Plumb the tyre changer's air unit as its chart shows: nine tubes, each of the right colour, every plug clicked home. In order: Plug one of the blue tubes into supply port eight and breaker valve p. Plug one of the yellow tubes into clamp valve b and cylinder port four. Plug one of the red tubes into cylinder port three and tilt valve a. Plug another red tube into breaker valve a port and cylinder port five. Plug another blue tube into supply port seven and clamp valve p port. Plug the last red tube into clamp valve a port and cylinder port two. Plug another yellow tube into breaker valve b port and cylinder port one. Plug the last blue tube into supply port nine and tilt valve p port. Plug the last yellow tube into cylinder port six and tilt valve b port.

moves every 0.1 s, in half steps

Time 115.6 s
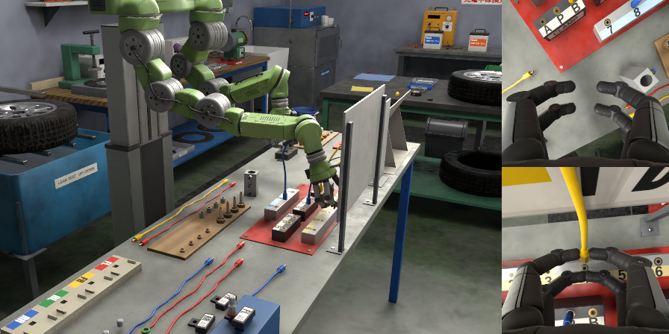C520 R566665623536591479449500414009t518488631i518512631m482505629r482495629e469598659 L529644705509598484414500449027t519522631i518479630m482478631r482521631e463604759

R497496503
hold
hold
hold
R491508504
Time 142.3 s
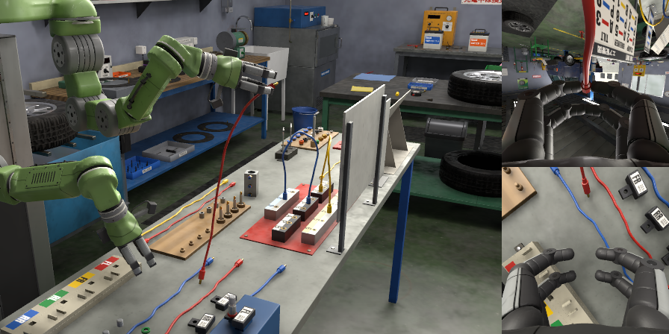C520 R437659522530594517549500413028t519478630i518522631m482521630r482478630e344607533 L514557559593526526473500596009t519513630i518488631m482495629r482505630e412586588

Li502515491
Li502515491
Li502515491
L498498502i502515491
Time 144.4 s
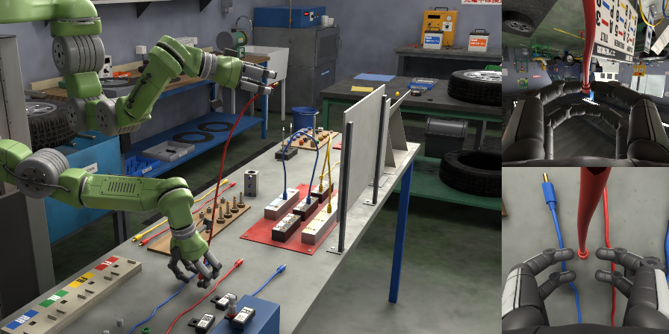C520 R469679536520597515582493443028t519478630i518522631m482521630r482478630e380606532 L514557559593526526473500596009t519513630i518488631m482495629r482505630e412586588

Li502515491
Li502515491
Li502515491
Li502515491
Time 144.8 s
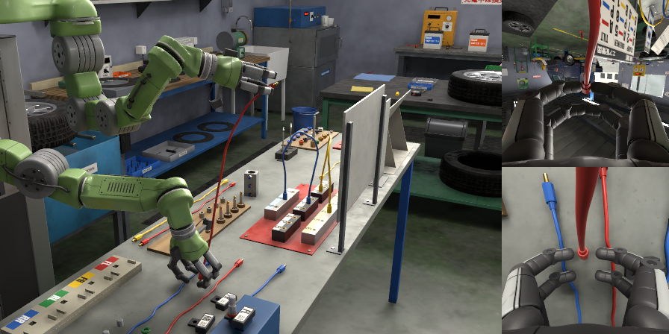C520 R469679536520597516582493443028t519478630i518522631m482521630r482478630e380606532 L514557559593526526473500596009t518513630i518488631m482495629r482505630e412586588

R496500499 Li502515491
Li502515491
Lt500491495i502515491
Li502515491
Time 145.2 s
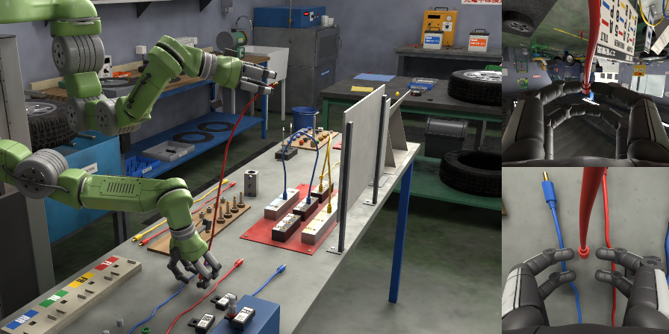C520 R469679536520597516582493443028t519478630i518522631m482521630r482478630e380606532 L514557559593526526473500596009t518513630i518488631m482495629r482505630e412586588

Li502515491
Li502515491
Li502515491
R500500502 Li502515491
R499500504 Li502515491
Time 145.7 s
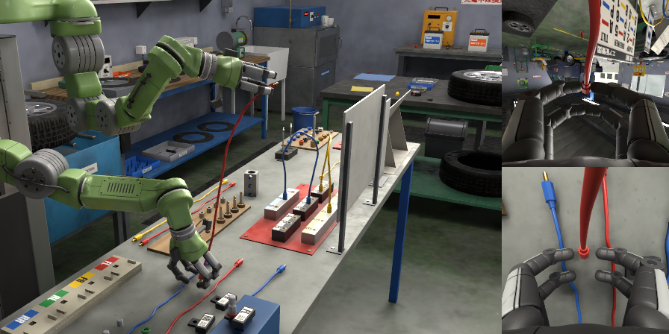C520 R469679536520597516582493443028t519478630i518522631m482521630r482478630e380606532 L514557559593526526473500596009t518513630i518488631m482495629r482505630e412586588

Li502515491
Li502515491
R498498502 Li502515491
Li502515491
Rt500501500i500498500m500499500r500501500 Li502515491
Rt500505500i500495500m500496500r500505500 Li502515491
Li502515491
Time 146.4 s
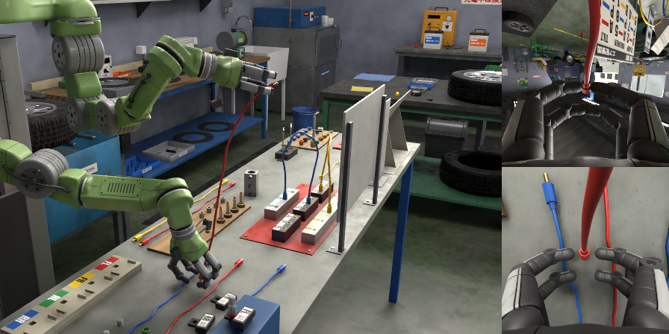C520 R469679537520597516582493443027t519479630i518521631m482521630r482478630e380606533 L514557559593526526473500596009t518513630i518488631m482495629r482505630e412586588

Ri500495500m500496500r500505500 Li501515491
Rt500503500i500495500m500496500r500505500 Li501515491
Ri500495500m500496500r500505500 Li501515491
Rt500503500i500495500m500496500r500505500 Li501515491
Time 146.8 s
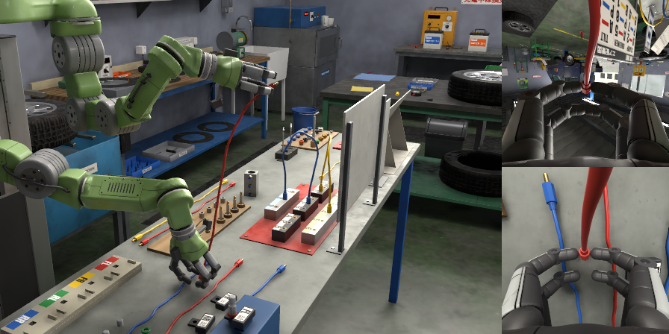C520 R469679537520597516582493443014t519484630i518514631m482516630r482485630e380606533 L514557559593526526473500596009t518513630i518488631m482495629r482505630e412586588

Rt500503500i500495500m500496500r500505500 Li501515491
Rt500498500i500500499m500496500r500505500 Li501515491
Ri500501499m500496500r500505500
Rm500496500r500505500
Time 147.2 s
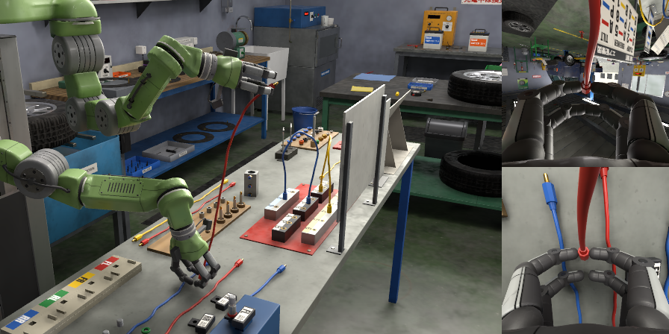C520 R469679537520597516582493443014t519483631i518513631m482511630r482491630e380606533 L514557559593526526473500596009t518513630i518488631m482495629r482505630e412586588

Rm500496500r500505500
Rm500496500
Rm500496500
Rt500504499i500497499m500497499r500503498
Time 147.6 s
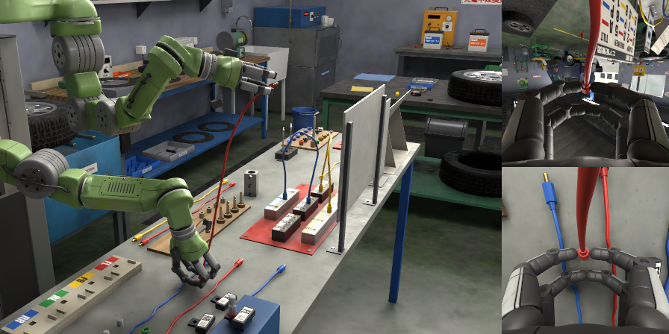C520 R469679537520597516582493443015t519483630i518514630m482508631r482494631e380606533 L514557559593526526473500596009t518513630i518488631m482495629r482505630e412586588

Rt500512495i500485492m500486491r500515490
Rt500505501i500497501m500497500r500502500
Rt500505498i500493497m500492496r500508496
Rt500512493i500482488m500482487r500518487
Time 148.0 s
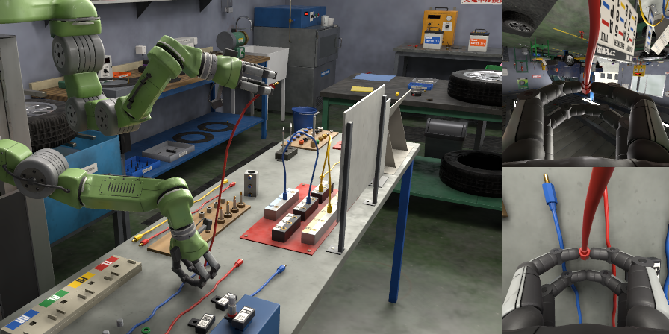C520 R469679537520597516582493443011t519486631i518513631m482507631r482495631e380606533 L514557559593526526473500596009t518513630i518488631m482495629r482505630e412586588

Rt499519486i500472477m500473476r500527476
Rm500473476r500527475
Rt500520487i500471477m500472477r500527476
hold
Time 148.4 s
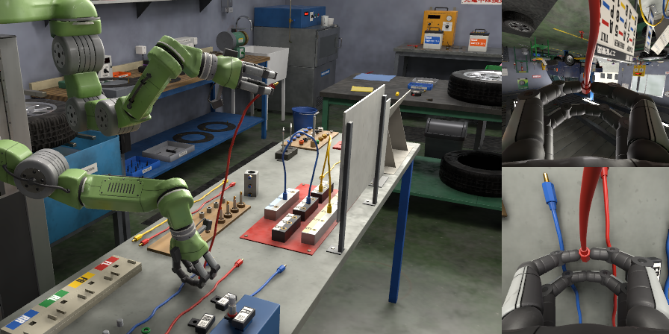C520 R469679537520597516582493443010t517487630i518513630m482506630r482496630e380606533 L514557559593526526473500596009t518513630i518488631m482495629r482505630e412586588

Rt501517489i500474481m500475481r500525480
Rt500513491i500478485m500480486r500520485
Rt500509494i500483490m500485491r500515490
Rt500509495i500484491r500515491
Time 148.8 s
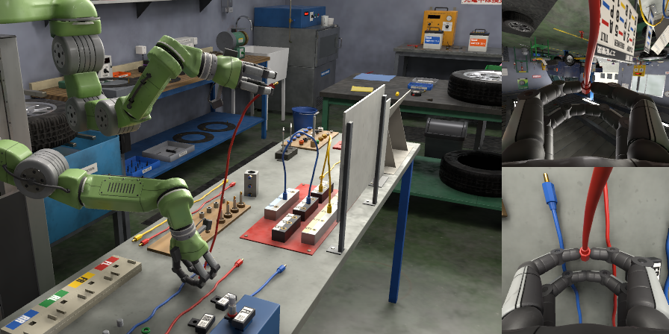C520 R469679537520597516582493443009t519487630i518512631m482506630r482496630e380606533 L514557559593526526473500596009t518513630i518488631m482495629r482505630e412586588

Ri500484490
hold
Rt500510494i500483490m500484490r500516489
R498494502i500482489m500483489r500517488 L498500502
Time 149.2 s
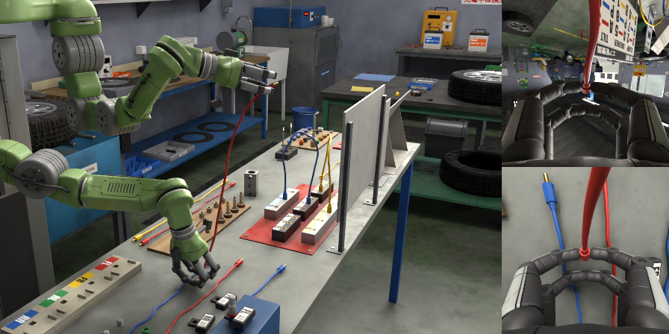C520 R469679537520597516582493443009t518487631i518512631m482506630r482496631e380606533 L514557559593526526473500596009t518513630i518488631m482495629r482505630e412586588

R498484502t500511493i500482488 L499504504499494504500
R498468500500502500500i500481488m500482488r500518487 L502512509495486511500
R498452498502508498500i500480487 L508520512492476517500
R499444496502516498500t500512492m500481487r500519486 L511526517491472521500
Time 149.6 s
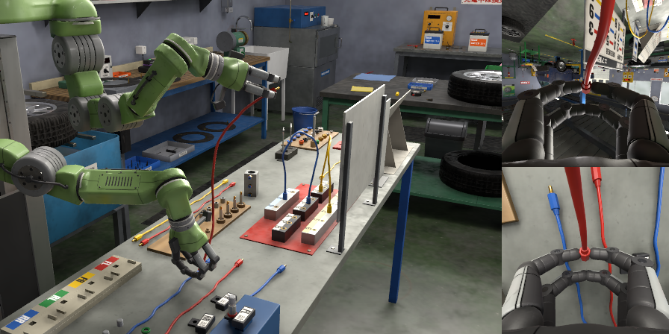C520 R469673537521597516580493441009t518487631i518512631m482506630r482496631e379605533 L515560561588533534464500593009t518513630i518488631m482495629r482505630e415582586

R501450496502520498500t500513491i500478485m500480485r500520484 L509528516491470523500t501489493i500518488m500515490r500485489
R500460498504522499500t500515490i500476483m500477483r500523482 L508528518489468522500t501487492i500521486m500518488r500482487
R498468498504522501500t500516489i500474481m500476481r500524480 L508528520487468520500t500485490i500524483m500520485r500480484
R501470496504522499500 L508530520487470520500t499483488i500526480m500522482r500477481
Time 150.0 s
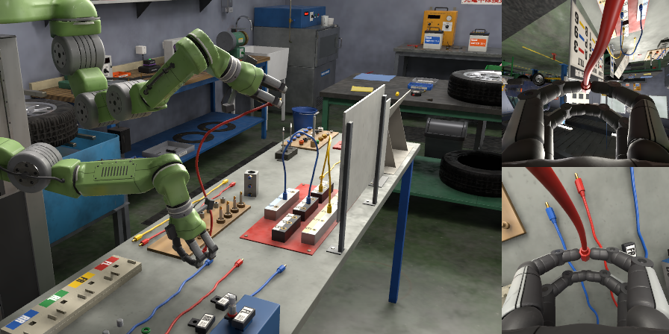C520 R470663536524596514568494427009t518488631i518513631m482506630r482496631e377602533 L517568565570551551441500581009t519513630i518488631m482495629r482505630e422573581

R501476496502522498500 L508528520485470519500t499484489i500525482m500521483r500478483
R501478496502524498500 L508528520483468519500t500483489i500526481m500522483r500477482
R501478496502524498500 L506528518482468516500t501482487i500528478m500525480r500475479
R499480496504522499500 L506530520482470516500t501481486i500529476m500526478r500474477
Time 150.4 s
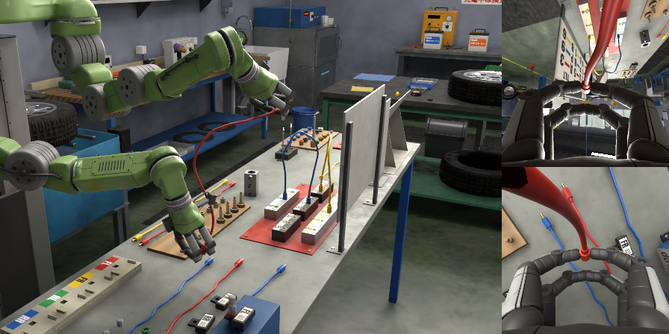C520 R470659534528595512554495416009t518488630i518513631m482506630r482496631e376601533 L519575569549565558424500565009t518513630i518488631m482495629r482505630e431563579

R500480498503522497500e498502500 L506530520480470516500r500474478e545462500
R500480498503522497500e498504502 L506528520479470514500e547472502
R500480498502522498500 L506528520479470512500e544470506
R501478496503522497500e500498502 L504528519479470512500e541468511
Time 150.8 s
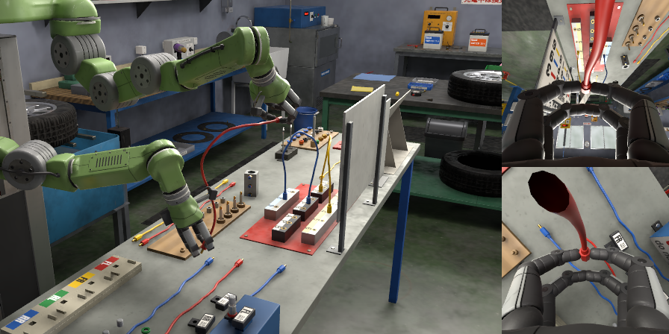C520 R471655534531595510542496409009t518488631i518513631m482506630r482496631e374601533 L520581573531576557413499549009t518513630i518488631m482495629r482505630e439556580

R501480496503522497500e500508500 L502532519477468509500e538472515
R498484498502524498500i499474481e502512500 L502532519475468509500e535474518
R502478498501524496500i499474481e504504501 L504526517476470507500e534476520
R501482496501522496500i499474480e502504502 L502530519476470507500e530484523
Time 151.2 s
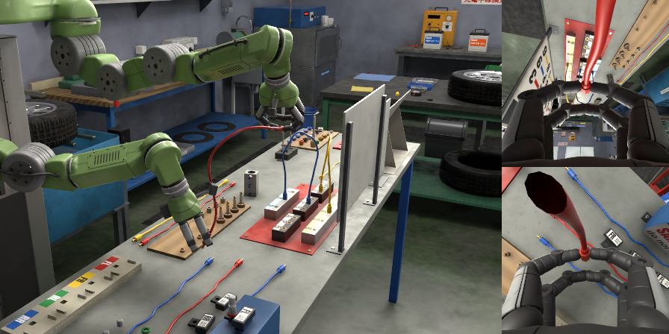C520 R472651533534594506525497403009t518488630i518513631m482506630r482496631e373602534 L521589576513586549404499527009t517513630i518488631m482495629r482505630e447550584

R501480496501522496500i499474480 L502530519476470505500e527494525
R501480496501522496500i499474480e502496500 L500530516475470503500e524498528
R503478497501522496500i499474480e504500501 L500530516475470501500e518500529
R501480496501522496500i499474480 L500532516475470501500e516512530
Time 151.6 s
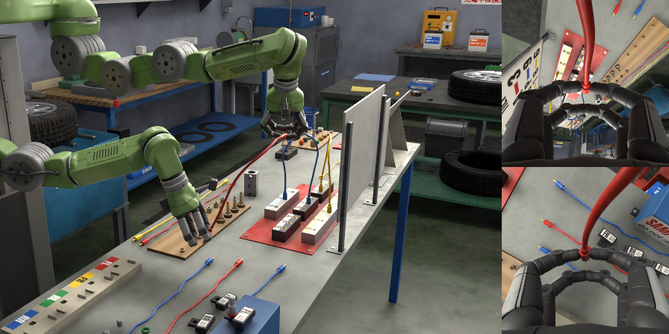C520 R473647532538593501507498400009t518488630i518513631m482506630r482496631e373603534 L522597580500594533400500502009t517513630i518488631m482495629r482505630e451550590

R503478497501524496500i498474480e502470502 L500528516476470499500t501483488i499527479m500523481r500476481e513522532
R503480497501524496500t501518487i498472477m500473478r500527477 L498530516476468499500t501484489i499525481m500521483r500479483
R503480497501522496500t501519486i498471476m500472476r500528475 L498530516476468497500t501486491i498523484m500519486r500481486
R501484496501522496500i498470476 L498534516477470495500i498524482m500520485r500480484
